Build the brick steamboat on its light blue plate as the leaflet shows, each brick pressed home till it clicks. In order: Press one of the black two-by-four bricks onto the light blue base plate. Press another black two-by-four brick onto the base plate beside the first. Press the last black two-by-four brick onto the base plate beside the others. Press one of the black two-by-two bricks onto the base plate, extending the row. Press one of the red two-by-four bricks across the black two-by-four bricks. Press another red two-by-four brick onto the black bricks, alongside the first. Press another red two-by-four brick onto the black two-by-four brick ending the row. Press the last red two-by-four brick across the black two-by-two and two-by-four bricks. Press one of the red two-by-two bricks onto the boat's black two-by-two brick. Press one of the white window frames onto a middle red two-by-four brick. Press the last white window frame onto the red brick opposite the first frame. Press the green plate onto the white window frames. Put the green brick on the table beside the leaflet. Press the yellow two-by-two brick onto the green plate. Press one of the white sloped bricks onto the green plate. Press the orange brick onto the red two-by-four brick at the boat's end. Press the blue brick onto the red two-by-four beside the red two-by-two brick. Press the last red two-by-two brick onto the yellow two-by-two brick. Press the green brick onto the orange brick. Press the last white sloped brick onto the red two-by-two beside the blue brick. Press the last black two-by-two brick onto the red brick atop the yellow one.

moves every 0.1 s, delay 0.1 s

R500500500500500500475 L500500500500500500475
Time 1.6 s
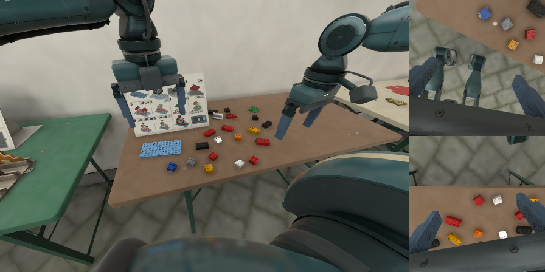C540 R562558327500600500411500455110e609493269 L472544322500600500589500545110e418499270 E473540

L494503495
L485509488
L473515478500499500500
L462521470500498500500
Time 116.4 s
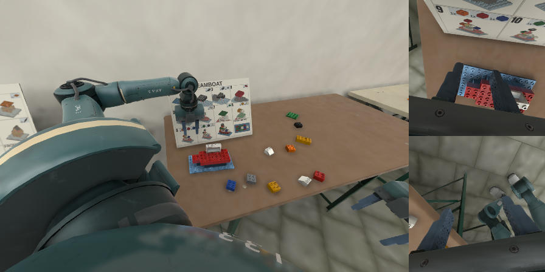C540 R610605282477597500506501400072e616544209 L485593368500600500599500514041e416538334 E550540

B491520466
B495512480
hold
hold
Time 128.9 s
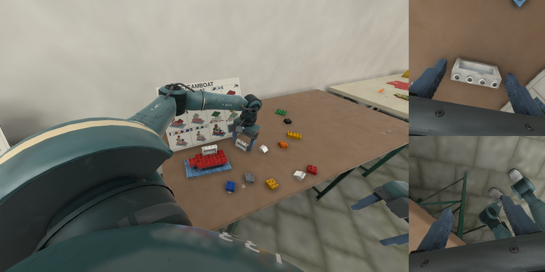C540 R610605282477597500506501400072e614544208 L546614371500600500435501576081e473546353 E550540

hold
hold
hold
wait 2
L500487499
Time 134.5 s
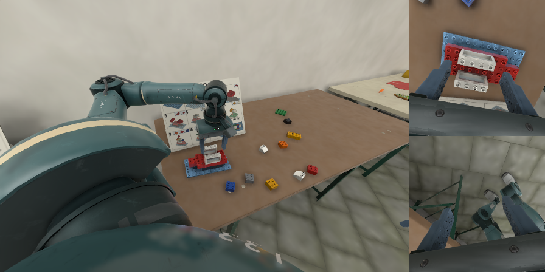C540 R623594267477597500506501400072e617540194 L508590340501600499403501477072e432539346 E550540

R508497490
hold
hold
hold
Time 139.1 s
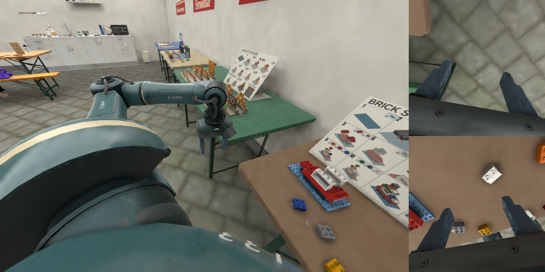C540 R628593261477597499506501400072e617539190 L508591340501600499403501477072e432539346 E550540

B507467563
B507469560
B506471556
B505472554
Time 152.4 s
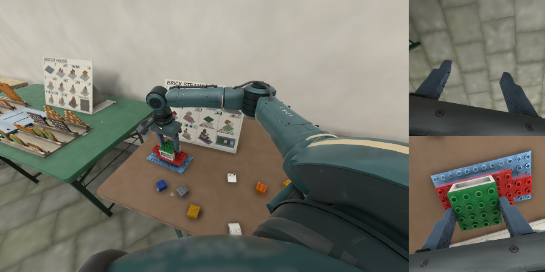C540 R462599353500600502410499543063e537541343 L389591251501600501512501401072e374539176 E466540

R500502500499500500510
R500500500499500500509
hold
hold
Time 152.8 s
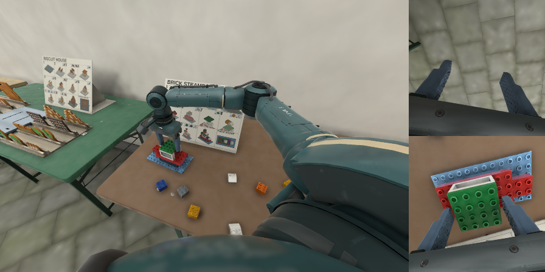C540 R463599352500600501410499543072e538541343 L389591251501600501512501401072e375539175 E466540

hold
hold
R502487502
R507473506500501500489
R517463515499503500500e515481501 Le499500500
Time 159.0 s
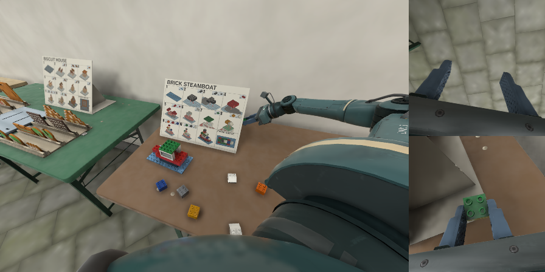C540 R552600397432564536546499589031e607536309 L389591251501600501512501401072e375539175 E466540

R495486432502480507500e517486465
R494487431501479506500e515494466
R491487431501475506500e513502468
R489489432501470505500e510511475
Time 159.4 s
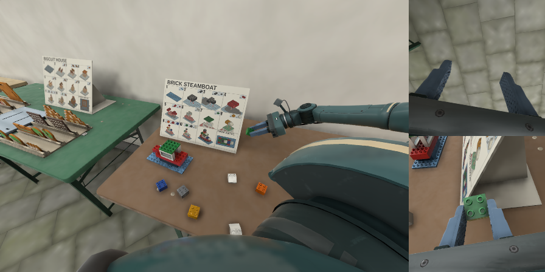C540 R551594368419556517520498598031e614529294 L389591251501600501512501401072e375539175 E466540

R487493443500465501500e503514495
R485498457500462498500e495512518
R484502473501460495500
R485505484503460494500
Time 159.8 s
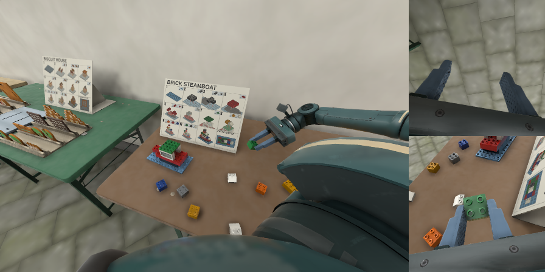C540 R545590344419554477472498596031e616533291 L389591251501600501512501401072e375539175 E466540

R486507491504461494500
R486506493505462494500
R487506495506462495500
R487506496506461496500
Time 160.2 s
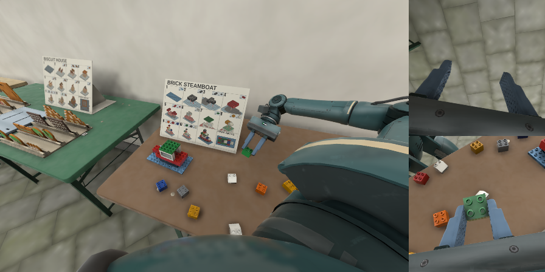C540 R539593338449562441424498565031e606538310 L389591251501600501512501401072e375539175 E466540

R487507499507462497500
R486507502508463498500
R486508506508463499500
R485508510507462500500
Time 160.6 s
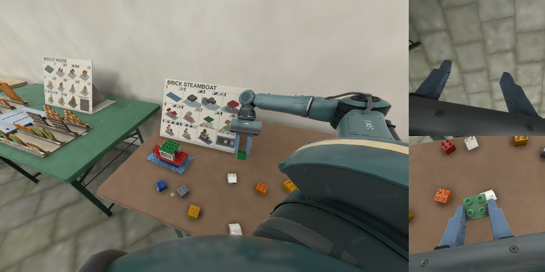C540 R533596338490571430401498512031e592542325 L389591251501600501512501401072e375539175 E466540

R484509515507462502500e460503524
R483510518507462504500e462500520
R482510519507463505500e464492517
R481510520506463505500e464483515
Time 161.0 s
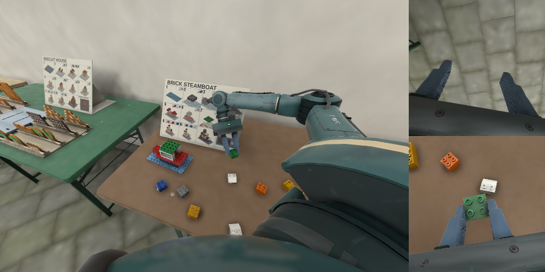C540 R527600344526578443410497456031e575544336 L389591251501600501512501401072e375539175 E466540

R480509521505463506500e467481512
R481509521504462506500e472489509
R485508518503462505500e479496506
R487506514501461504500
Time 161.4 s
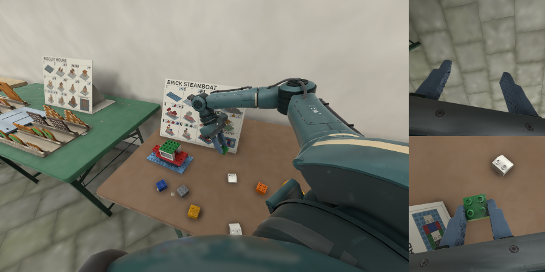C540 R518603353544584469447496415031e561538341 L389591251501600501512501401072e375539175 E466540

R490504510500462502500
R493502507500461501500
R497500505501461499500
R499499503502462498500e504492499
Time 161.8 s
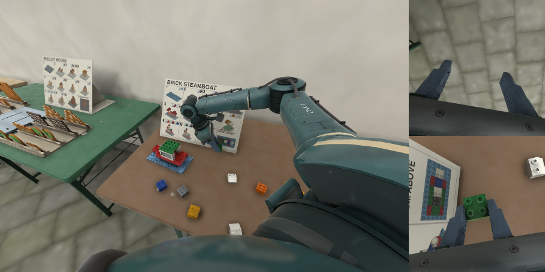C540 R514605358551586498503495400031e556537342 L389591251501600501512501401072e375539175 E466540

R499499502502461498500
R498498501502461498500
R497498501502462498500
R497498501502461498500
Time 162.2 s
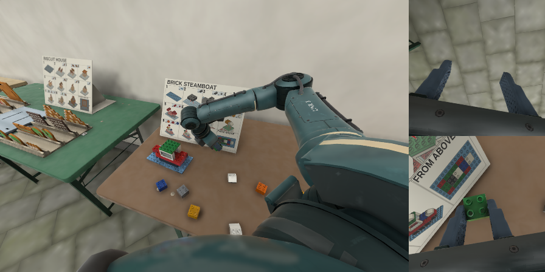C540 R513605359546584529558497418031e560534341 L389591251501600501512501401072e375539175 E466540

R496498500503461498500
R495498499503461499500
R494498499503461500500
R494498498503461500500
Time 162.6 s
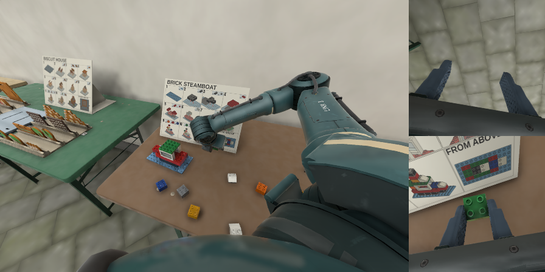C540 R511604358523582553593498464031e569533338 L389591251501600501512501401072e375539175 E466540

R494498497503461500500
R494499497503461501500
R494501496502461502500
R494503494502463502500
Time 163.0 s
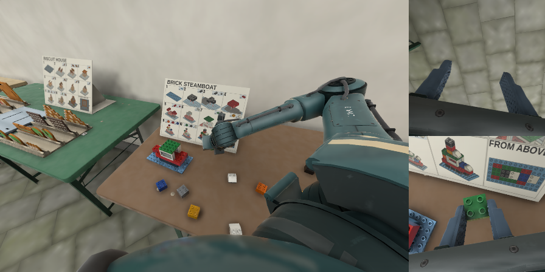C540 R508603357488579560598499521031e586535330 L389591251501600501512501401072e375539175 E466540

R495509495502468502500
R496515495502474501500
R497517497501483501500
R498517498500490500500
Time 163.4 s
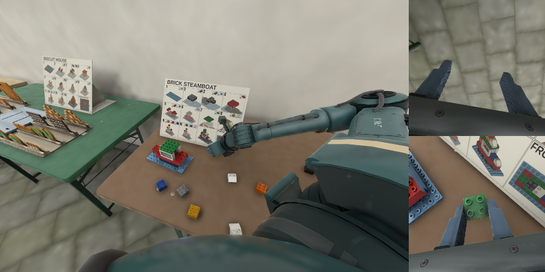C540 R506606355459577549577500564031e599538319 L389591251501600501512501401072e375539175 E466540

R499517499500494500500
R499516500500496500500
R500515500
R500513500
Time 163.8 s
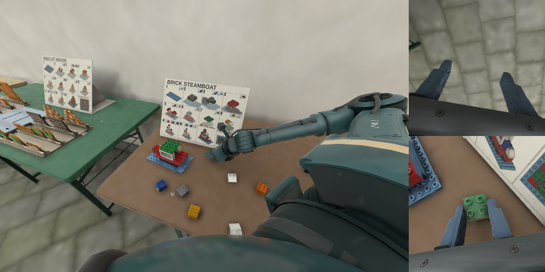C540 R506614354454577545569500572031e598539319 L389591251501600501512501401072e375539175 E466540

R500508500
R500503500500500500500
hold
hold
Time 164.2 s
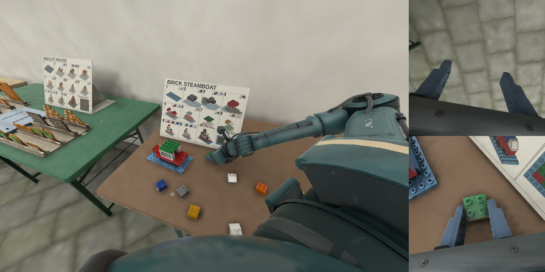C540 R506617354453576545569500572031e597540321 L389591251501600501512501401072e375539175 E466540

R501501500500500500517
hold
hold
hold
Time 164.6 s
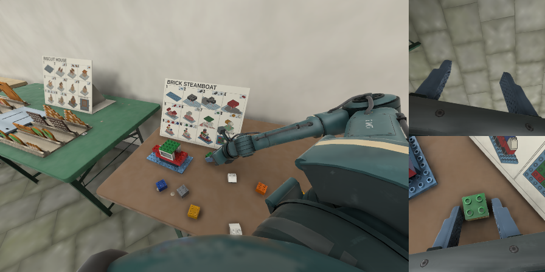C540 R506617354453576545569500572047e597540320 L389591251501600501512501401072e375539175 E466540

hold
hold
R501495499495500495500
R502491498490500489500
R503489496485500484500
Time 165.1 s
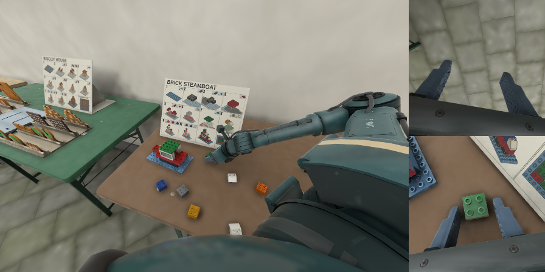C540 R506616354457580541569500572048e597539321 L389590251501600501512501401072e375539175 E466540

R504489494481500481500e481489517
R504488494479500479500e473488521
R505487493478500478500
R504486494481500481500
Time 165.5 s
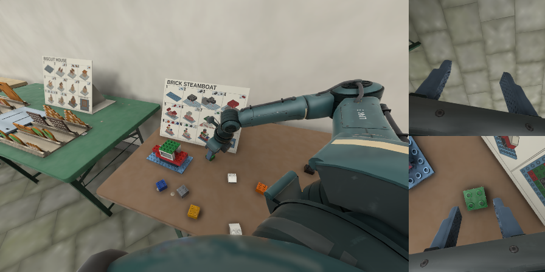C540 R508611352483597517569500572048e589535327 L389591251501600501512501401072e375539175 E466540

R503487495487500487500
R502492497493500493500
hold
hold
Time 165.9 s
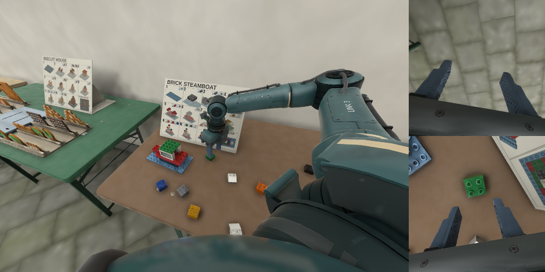C540 R509606351500600500569500573048e580531333 L389591251501600501512501401072e375539175 E466540

hold
B498499494
B495496481
B490492465
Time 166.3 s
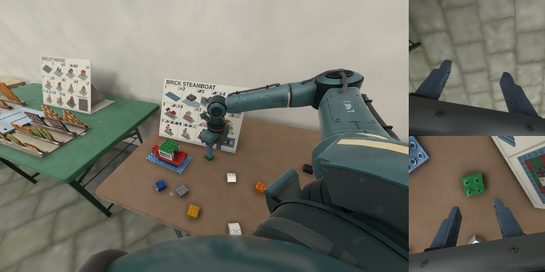C540 R509607351500600500569500572048e579531334 L389591251501600501512501401072e375539175 E466540

R501500500 B486489451
B483487440
B481486433
B480485429
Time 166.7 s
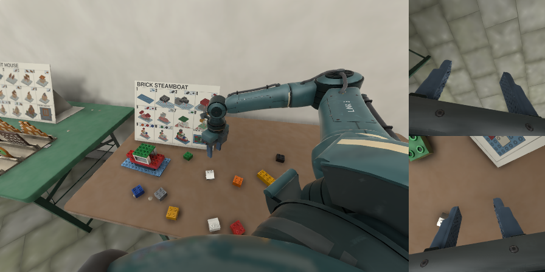C540 R509607351500600500569500572048e576531335 L389591251501600501512501401072e375539173 E466540

B479485428
B481486433
B483488441
B486490452
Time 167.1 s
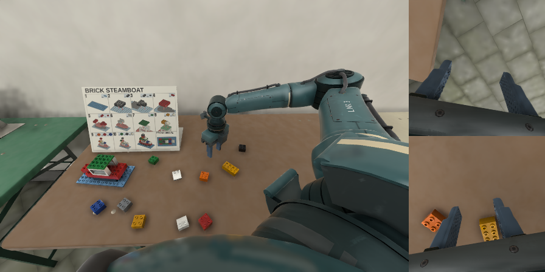C540 R509607351499600500569500572048e576531335 L389590251501600501512501401072e374539173 E466540

B490493465
B495496480
B498498490
B498496487
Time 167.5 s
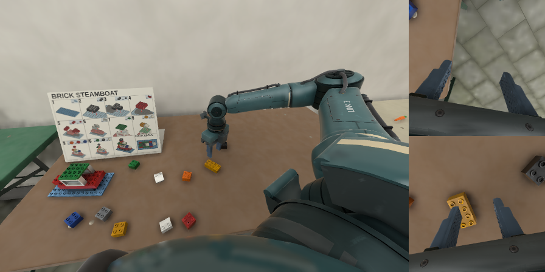C540 R509607351499600500569500572048e579531333 L389591251501600501512501401072e375539175 E466540

B496491473
B493485457
B491481444
B489478435
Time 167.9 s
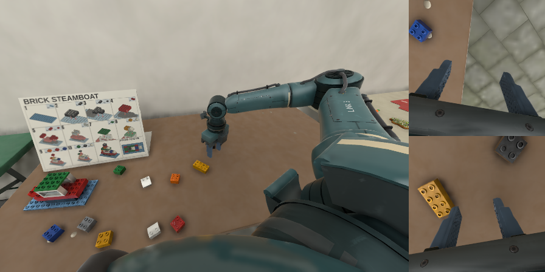C540 R509607351500600500569500572048e576531335 L389591251501600501512501401072e375539172 E466540

B489477430
B488477429
B489478432
B490480439
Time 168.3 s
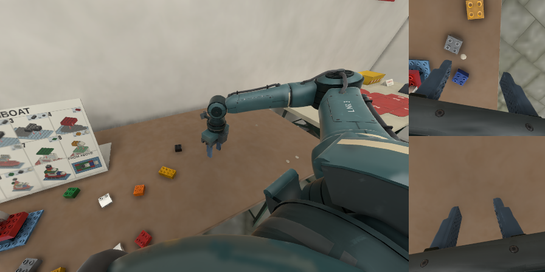C540 R509607351500600500569500572048e576531335 L389591251501600501512501401072e375539172 E466540

B492483448
B494487461
B496493477
hold
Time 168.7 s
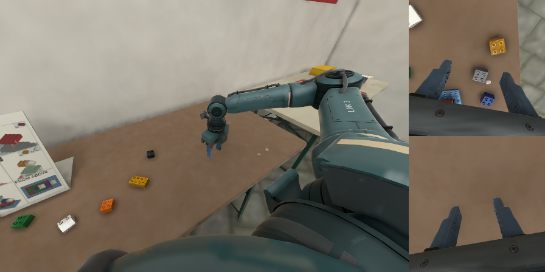C540 R509607351499600500569500572048e578531334 L389590251501600501512501401072e374539174 E466540

R499500500500500499500
R499500500
hold
hold
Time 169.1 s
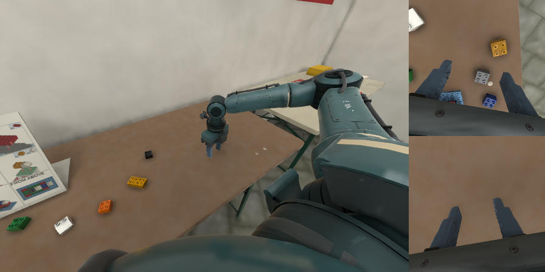C540 R509607351500600500569500572048e580531333 L389591251501600501512501401072e375539175 E466540

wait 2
E509500
E531500
E561500
E593500
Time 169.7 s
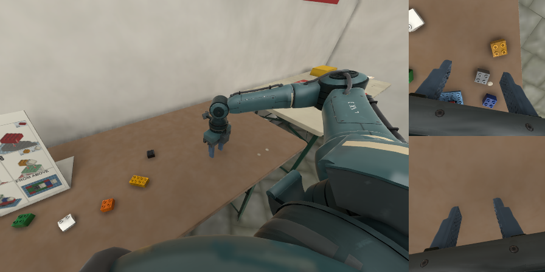C540 R514607350500600500572500570048e583531330 L390591255501600501508501400072e373539180 E468540

E621500
E642500
E655500
E658500
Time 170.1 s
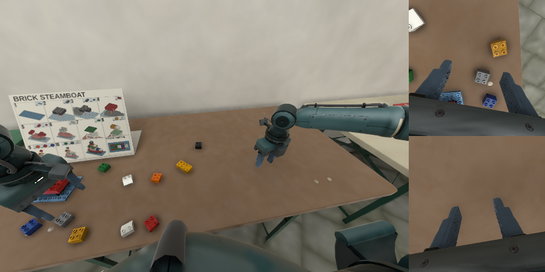C540 R566607331500600500595500531048e620531282 L413591300501600501463501407072e364539241 E494540

E651500
E634500
E609500
E578500
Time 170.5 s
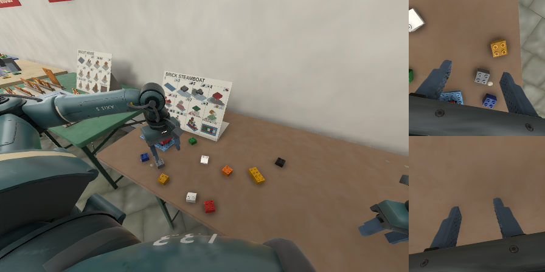C540 R614607268500600500594500466048e627531197 L474591338501600500414501449072e399539320 E532540

hold
hold
hold
hold
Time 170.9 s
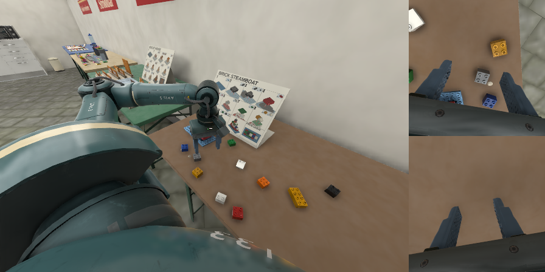C540 R620607236500600500582500443048e614531164 L503591340501600499404501473072e427539343 E547540

hold
hold
hold
R498494493500502500500 L496503497500496500481
R495488483500505500500 L491507493500491500500
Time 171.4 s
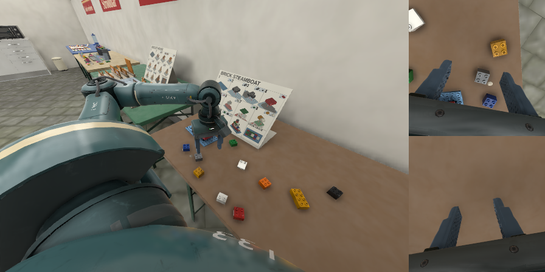C540 R620606235500600500581500442048e613531163 L504591340501600499404501473072e428539344 E547540

R492483472500515500500 L486513490500482501500
R490483464500525500500 L485518490501475501500
R489483461500529500500 L484521489501472501500
R489484462500528501500 L484522489500474500500
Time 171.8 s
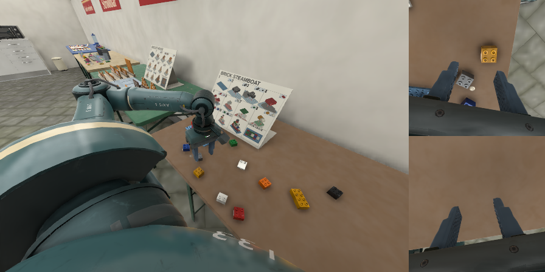C540 R617599222500600500563500422048e607532151 L498597336500600500415500447053e423539341 E547540

R491487469500520501500 L488522492500484500500
R493491478499510500500 L494520496
R497495489499504500500 L498512498
L499504499500500500500
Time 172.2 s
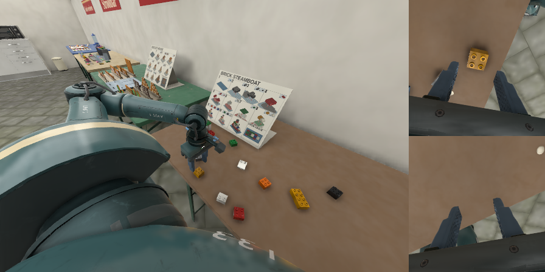C540 R613594211500600500542500409048e598537138 L494606333500600500427500431053e419540338 E547540

R500500500
L500500500
L500501501
L500511500
L500522499
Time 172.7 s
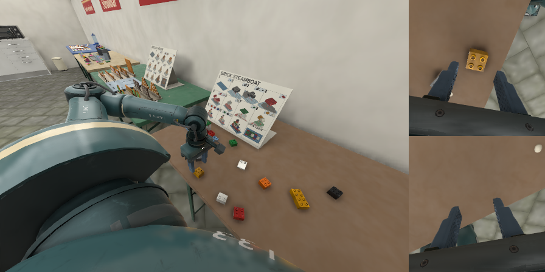C540 R613594211500600500541500409048e597537137 L494606333500600500428500431053e419540338 E547540

L501525500
L501521500
L500512500500501500500
L500504500
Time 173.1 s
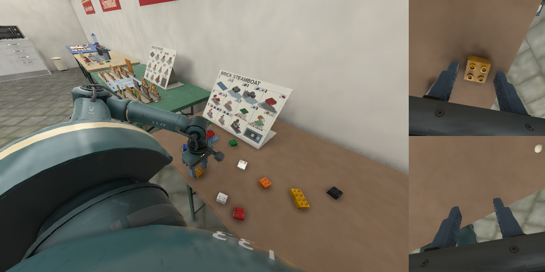C540 R613594211500600500542500409048e597537137 L494616333500600500428500431053e421542340 E547540

hold
L500500500500500500467
hold
hold
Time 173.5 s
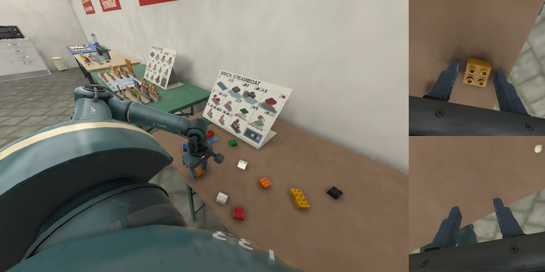C540 R613594211500600500542500409048e597537137 L494617333500600500427500432053e421542340 E547540

hold
hold
hold
hold
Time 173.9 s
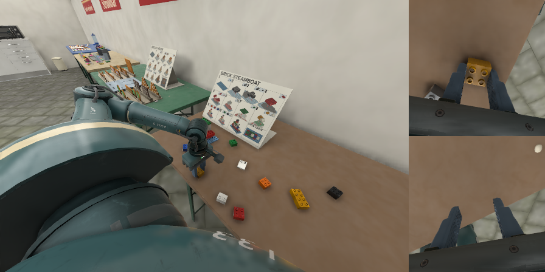C540 R613594211500600500542500409048e597537137 L494617333500600500427500432031e421542340 E547540

hold
L501488508
L502476518
L503471536500501500500
L505472551500504500500
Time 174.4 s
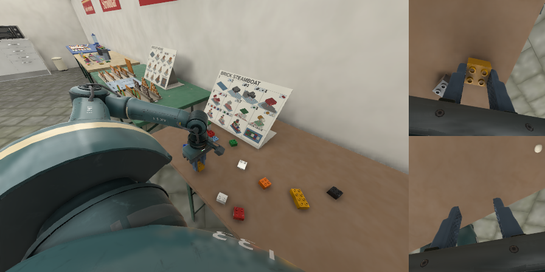C540 R613594211500600500542500409048e597537137 L494610338500600500427500432031e420541339 E547540

L506471560500505500500
L506470561500506500500
L506470561500506500500
L506471561500506500500e523496514
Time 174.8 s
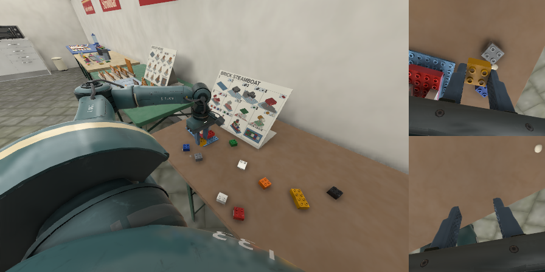C540 R613594211500600500542500409048e597537137 L497597364500600500422500438031e423540341 E547540

L506473560501504501500e527494514
L505478557501503501500
L504497541
L502514522501501500500
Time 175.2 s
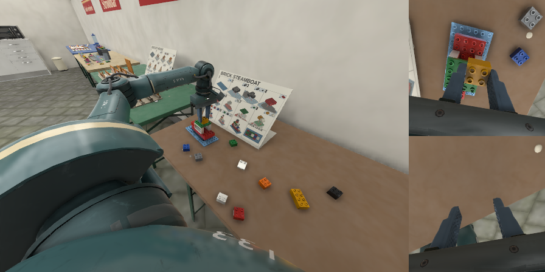C540 R613594211500600500542500409048e597537137 L500587389500600499418499442031e435538347 E547540

L500515509
hold
hold
hold
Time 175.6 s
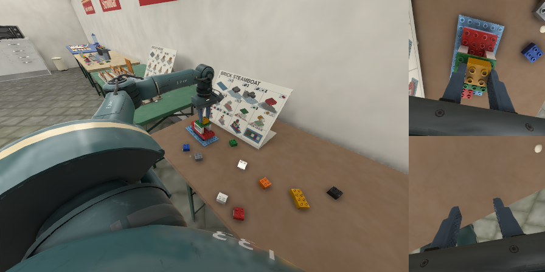C540 R613594211500600500542500409048e597537137 L500592392500600500418500443031e438539348 E547540

L501502501
L502504502500501500500
L502504502
L500503501
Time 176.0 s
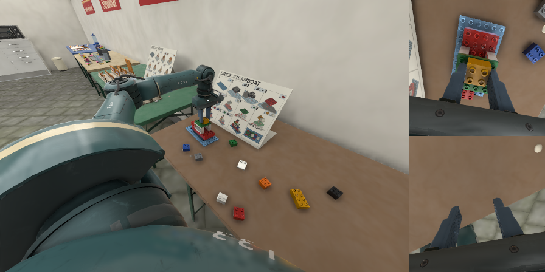C540 R613594211500600500542500409048e597537137 L501593393500600500417500444031e439540349 E547540

L500503501
L500505500
L500509500
L500513500
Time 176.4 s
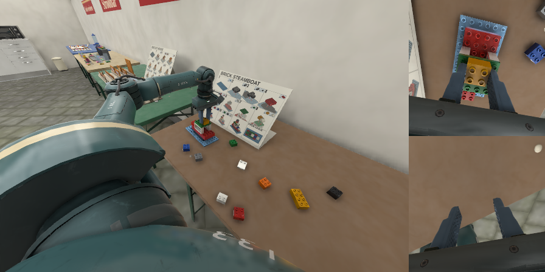C540 R613594211500600500542500409048e597537137 L501593394500600501417501444031e439540349 E547540

L499515500
hold
hold
L499506500
L500499500
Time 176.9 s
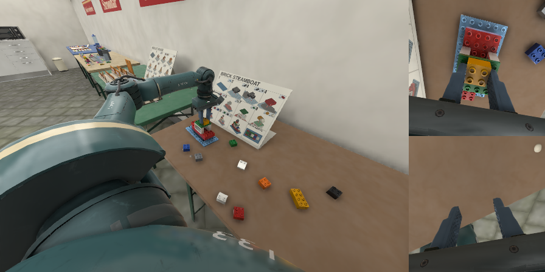C540 R613594211500600500542500409048e597537138 L501594394500600501417501444031e439540349 E547540

L500498500
L500497499
hold
hold
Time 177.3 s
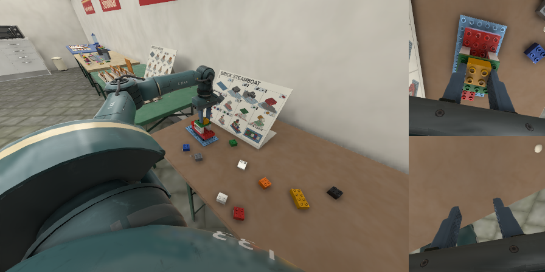C540 R613594211500600500542500409048e597537137 L501593393500600500417500444031e439540349 E547540

L499501500
hold
L499502500
L500503500
